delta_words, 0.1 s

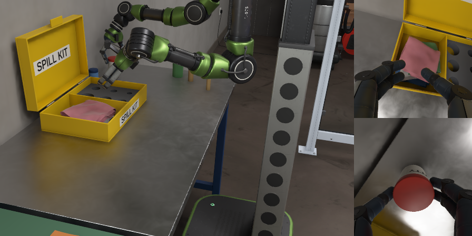R -275 630 1946, 0 100 1, 87 0 50, 54, tips 0 -36 145, 12 35 146, -12 35 146. L -221 512 1356, -62 77 18, 16 -10 98, 26, tips 0 22 145, 12 -21 147, -12 -21 146. Base. Camera 713, 2 43 90, 100 -4 0

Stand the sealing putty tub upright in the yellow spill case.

R right 5 up 29 near 5 tipaway 0 close 15t500518497i500486497m500485497 L right 0 open 1t500501500i500500500m500500500 B500500500
